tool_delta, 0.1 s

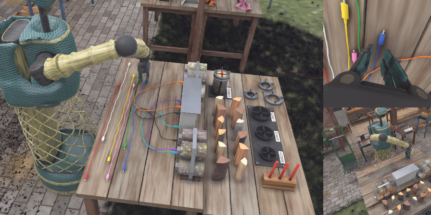R -66 1359 1756, -1 100 0, 97 1 -24, 30. Base. Camera 1405, 3 68 74, 100 -5 0

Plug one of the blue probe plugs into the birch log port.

R499502515500500495491 B500500500
